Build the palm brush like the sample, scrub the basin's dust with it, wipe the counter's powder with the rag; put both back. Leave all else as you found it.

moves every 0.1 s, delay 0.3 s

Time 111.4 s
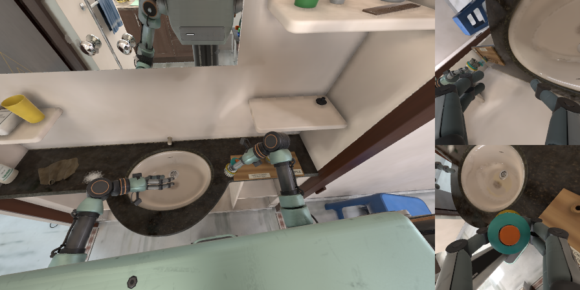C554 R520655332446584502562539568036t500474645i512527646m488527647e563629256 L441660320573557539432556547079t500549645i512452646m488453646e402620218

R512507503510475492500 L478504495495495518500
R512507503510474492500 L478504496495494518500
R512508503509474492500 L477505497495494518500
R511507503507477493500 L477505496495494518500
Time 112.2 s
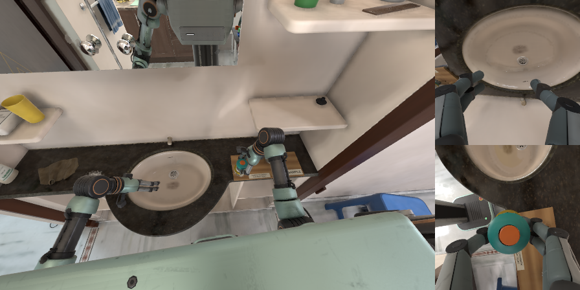C554 R530663336469595497500503600036t500474645i512527646m488527647e558628261 L419665317524590537405514527079t500549645i512452646m488453646e400619217

hold
R500499499500500500500
R500499499
hold
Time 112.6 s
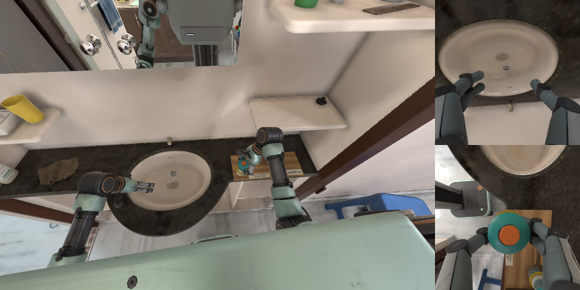C554 R532664336473596497488500599036t500474645i512527646m488527647e557628262 L413667316509594533403501523079t500549645i512452646m488453646e404621218

hold
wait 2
R501499499 L501499499
hold
hold
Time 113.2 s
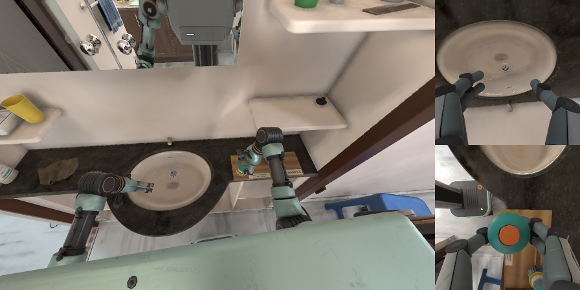C554 R532664336473596496488500599036t500474645i512527646m488527647e557628262 L413667317508594533403500523079t500549645i512452646m488453646e404621218

L501499499
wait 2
B500505500
B501512499
B502522498
R497498499 B504531498
B504540498
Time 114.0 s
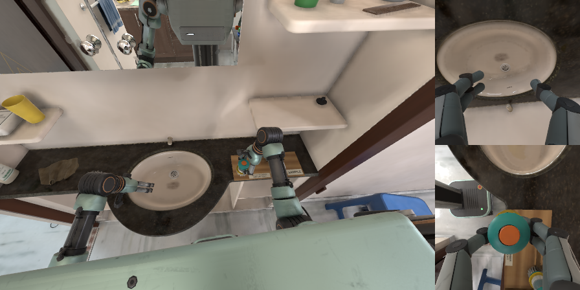C554 R531664336473596496488500599036t500474645i512527646m488527647e557628262 L412667316508594533403500523079t500549645i512452646m488453646e404621218

B505547497
B506553496
B507559496
B506563495
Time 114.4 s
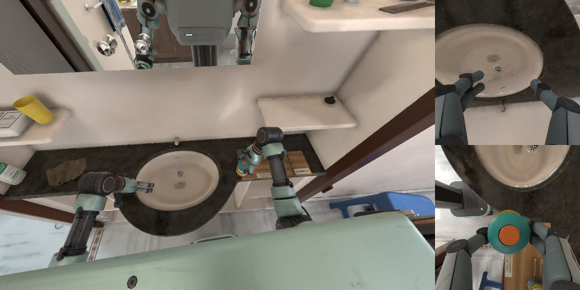C554 R531664336473596496488500599036t500474645i512527646m488527647e559628262 L412667316508594533403500523079t500549645i512452646m488453646e406621218

B507568495
B507571495
B508570495
B508571495
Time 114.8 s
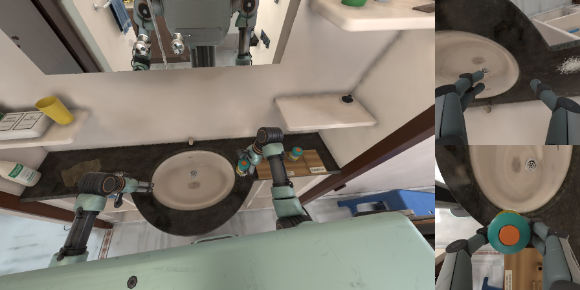C554 R532664336473596496488500599036t500474645i512527646m488527647e560628262 L412667316508594533403500523079t500549645i512452646m488453646e407621218

B508571495
B507569495
B506564496
B506561496
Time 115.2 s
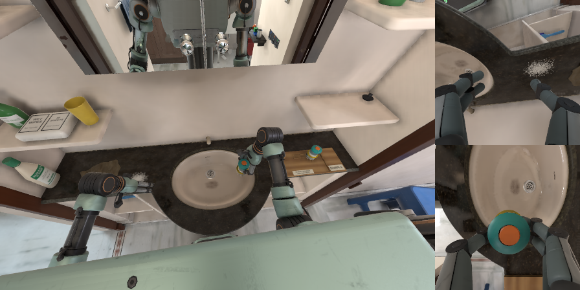C554 R532664336473596496488500599036t500474645i512527646m488527647e557628262 L413667316508594533403500523079t500549645i512452646m488453646e404621218

B506554496
B505548497
B504541497
B503532498
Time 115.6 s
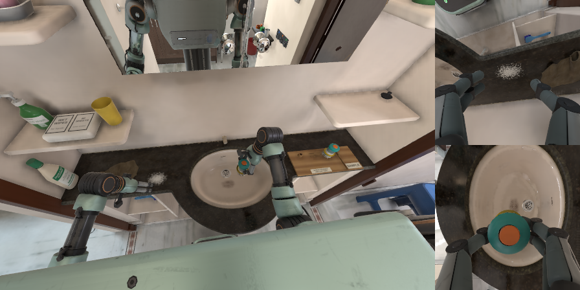C554 R532664336473596497488500599036t500474645i512527646m488527647e561628262 L413667317509594533403501523079t500549645i512452646m488453646e408621218

B503523498
B502515499
hold
hold
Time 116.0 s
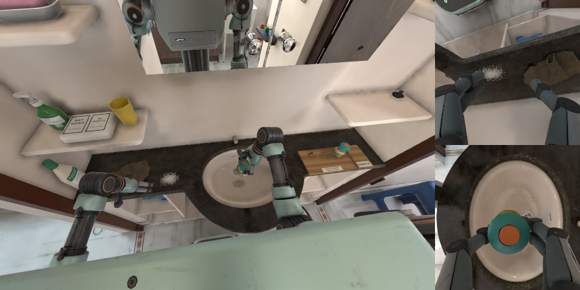C554 R533664336473596496488500599036t500474645i512527646m488527647e561628262 L414667316509594533403501523079t500549645i512452646m488453646e407621218

Rt500523492
hold
hold
hold
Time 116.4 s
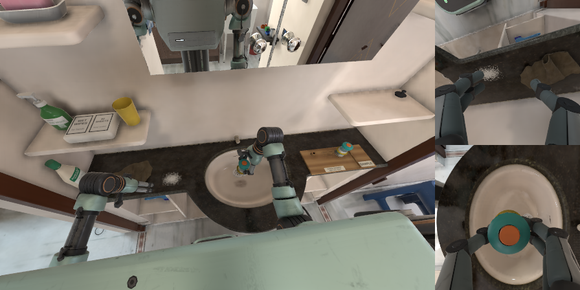C554 R532664336473596496488500599036t500474645i512527646m488527647e558628262 L413667316508594533403500523079t500549645i512452646m488453646e405621218

R499505499500502500500
R499514499499505500500
R499528499498509499500
R497540500498513499500
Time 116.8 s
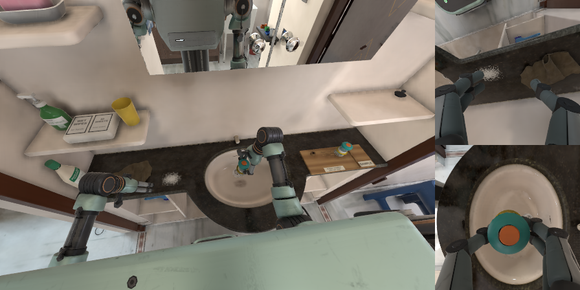C554 R532664336473596497488500599036t500474645i512526646m488527646e558628262 L413667316508594533403500523079t500549645i512452646m488453646e404621218

R496549500497517499500
R495553500497518498500
R495553500498518498500
R495553500498518499500
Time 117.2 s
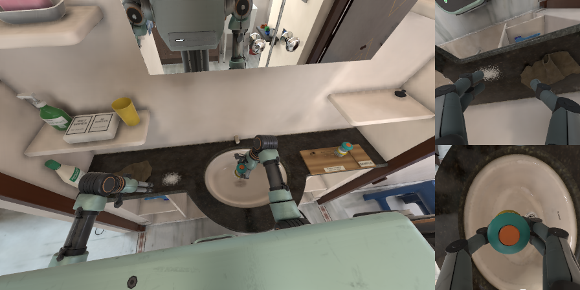C554 R531678336473596498504503600036t500474645i512526646m488527646e556629259 L413667317508594533403500523079t500549645i512452646m488453646e404621218

R495554500498519499500
R495552500498518499500
R496547499498516499500
R497537500499512500500
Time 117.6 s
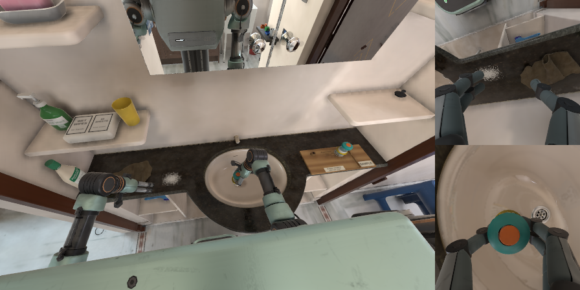C554 R528704337475597500533508594036t500474645i512526646m488527646e553629260 L413667317508594533403500523079t500549645i512452646m488453646e404621218

R499526500
R500517500500502500500
R501512499
R501509499
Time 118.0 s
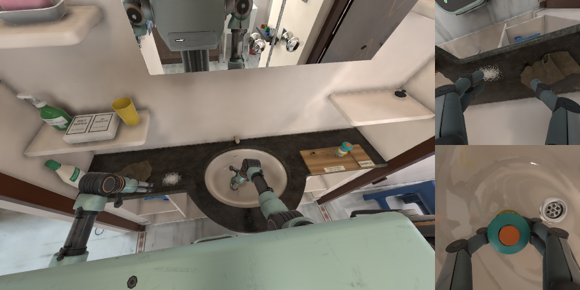C554 R527720337476597502549510587036t500474645i512526646m488527646e551627265 L413667316508594533403500523079t500549645i512452646m488453646e404621218

R501505498
hold
hold
hold
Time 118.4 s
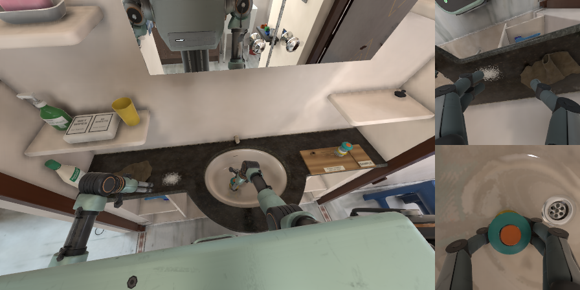C554 R527725338476597502549510586036t500474645i512526646m488527646e551626270 L413667317508594533403500523079t500549645i512452646m488453646e404621218

R508505506503500499500
R514506514506500499500
R519505519508500499500
R518504517507500499500
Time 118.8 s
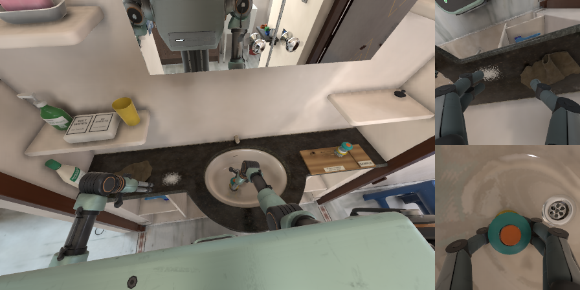C554 R528725339476597503550509586036t500474645i512526646m488527646e552626271 L413667317508594533403500523079t500549645i512452646m488453646e405621219

R509503504502500499500
R499501488496499499500
R492500478493499499500
R492500477494500500500
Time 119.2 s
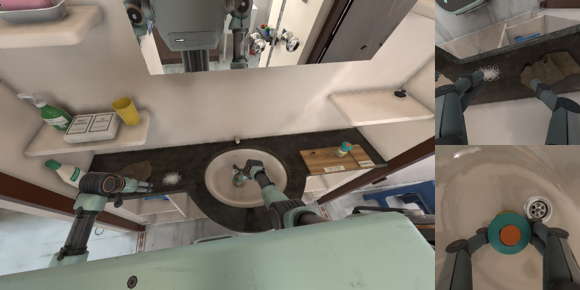C554 R533726346477597511550502587036t500474645i512526646m488527646e554625273 L413667317508594533403500523079t500549645i512452646m488453646e404621218

R501501491499500500500
R511503507503500499500
R518504517506500499500
R518503517506500499500
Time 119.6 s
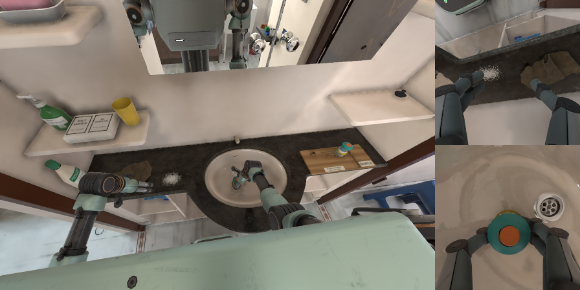C554 R531725340477597505550507586036t500474645i512526646m488527646e553626270 L413667317508594533403500523079t500549645i512452646m488453646e404621218

R509502504501499499500
R499501488496499500500
R492500478494500500500
R492500477494500500500
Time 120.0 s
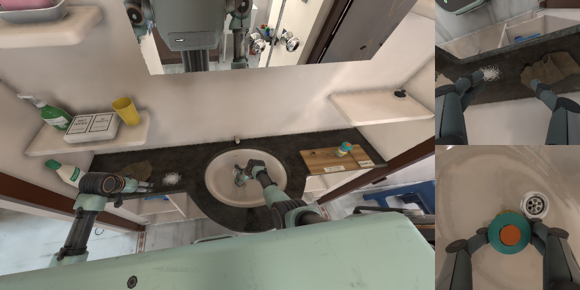C554 R536726346478597511550501587036t500474645i512526646m488527646e555625273 L413667317508594533403500523079t500549645i512452646m488453646e404621218

R501501492498499499500
R511503508503500499500
R518504518506500499500
R519503518506500499500
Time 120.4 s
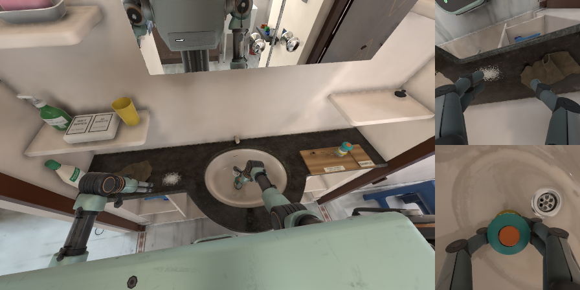C554 R534725340478597504550507586036t500474645i512526646m488527646e555626270 L413667317508594533403500523079t500549645i512452646m488453646e404621218

R509502503501500499500
R498501487497499500500
R492501478494499500500
R492500477494500500500
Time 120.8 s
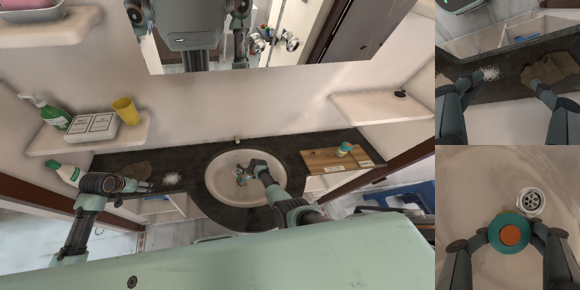C554 R539726346479597511550501587036t500473645i512526646m488527646e557625274 L413667317508594533403500523079t500549645i512452646m488453646e404621218

R501501491498500499500
R511503508503500499500
R518503518506500499500
R518503518506499499500
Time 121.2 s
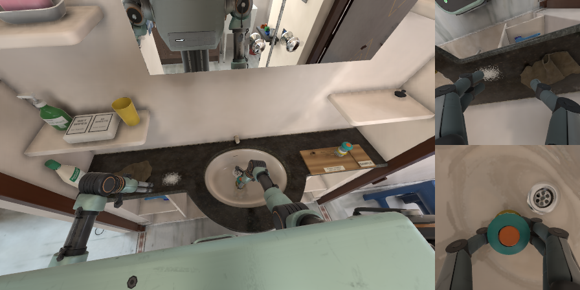C554 R537725340479598505550507586036t500474645i512526646m488527646e556626271 L413667317508594533403500523079t500549645i512452646m488453646e404621218

R509502503501499499500
R499501488496500500500
R492501478494500500500
R492500477494499500500
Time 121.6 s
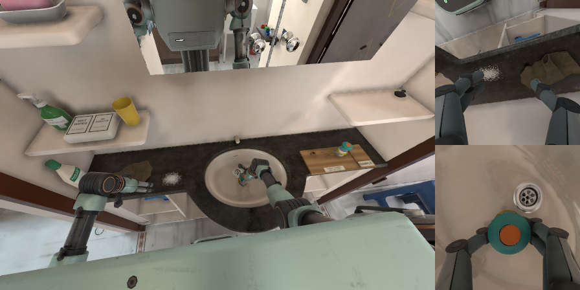C554 R542726347480597511550500587036t500473645i512526646m488526646e558625274 L413667317508594533403500523079t500549645i512452646m488453646e404621218

R501501491498499499500
R512503508503500499500
R518503518506500499500
R518502517506500499500
